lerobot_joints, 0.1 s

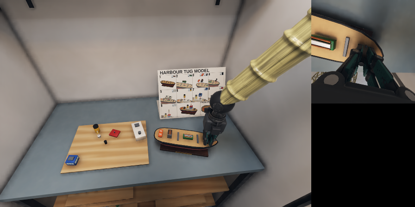R joints 151 24 0 135 -57 -25 59, 512 -302 88, -1 0 -100, -27 -96 1, 12. Torso joints 603. Camera 135 -10 660, 76 -8 -65, -11 -99 0
{"j1.pos": 150.7, "j2.pos": 23.7, "j3.pos": 0.5, "j4.pos": 134.9, "j5.pos": -57.2, "j6.pos": -25.3, "j7.pos": 58.9, "grip.pos": 11, "t1.pos": 602.9}

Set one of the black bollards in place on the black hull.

{"j1.pos": 150.6, "j2.pos": 23.7, "j3.pos": 0.4, "j4.pos": 134.9, "j5.pos": -57.2, "j6.pos": -25.3, "j7.pos": 58.8, "grip.pos": 26, "t1.pos": 603.1}
